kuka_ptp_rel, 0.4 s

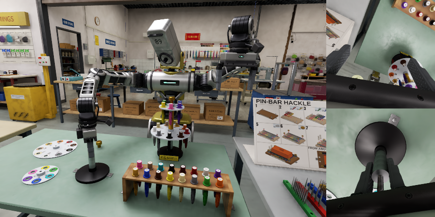R joints 100 33 -120 63 -71 72 78, 567 -269 100, 0 0 -100, 80 60 0, 25. L joints 130 40 -110 68 -65 108 -139, 490 290 395, 0 0 -100, 23 -97 0, 110. Torso joints 364. Base. Camera 1170 133 477, -95 -15 -26, -16 99 2

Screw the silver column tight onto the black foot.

R: PTP_REL {A1 0.86, A2 -0.65, A3 -2.14, A4 -0.28, A5 1.80, A6 -0.97, A7 38.58}
R: GRIP(38.3)
L: PTP_REL {A1 -0.09, A2 -0.13, A3 -0.02, A4 -0.19, A5 -0.01, A6 -0.01, A7 -0.08}
